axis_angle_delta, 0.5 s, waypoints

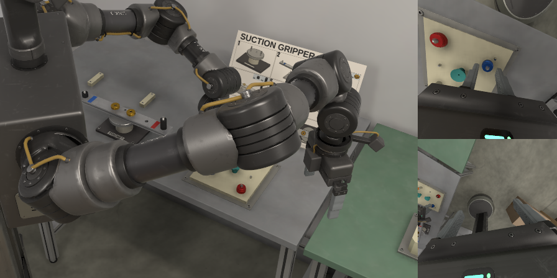R 573 -268 418, 0 0 -100, 0 -100 0, 110. L 495 221 53, -1 0 -100, -78 62 0, 38. Base. Camera 104 -1017 1311, 22 71 -67, 96 -26 3

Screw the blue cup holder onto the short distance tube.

right position: 0.0 0.0 0.0; rotation: 0.15 -0.99 0.02 0.1
left position: 0.0 0.1 -2.2
base: 0.0 0.0 0.0
